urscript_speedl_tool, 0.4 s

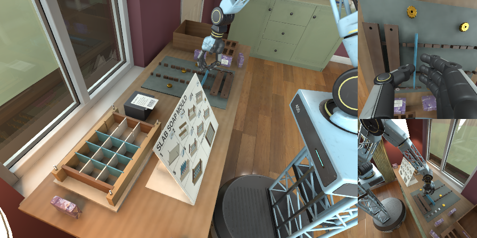R 194 600 1008, -11 99 4, -94 -11 31, 9, tips 0 -18 176, 30 15 178, 0 15 178, -30 16 178. Base. Camera 726, 4 72 70, 100 -6 0

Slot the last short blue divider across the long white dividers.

speedl(in_tool([-0.007, -0.005, 0.034, 0.01, -0.01, 0.01]), a=5)
rq_move(239)
set_thumb([0.000, 0.000, 0.000])
set_index([0.000, 0.000, 0.000])
set_middle([0.000, 0.000, 0.000])
set_ring([0.000, 0.000, 0.000])
set_base([0.000, 0.000, 0.000])
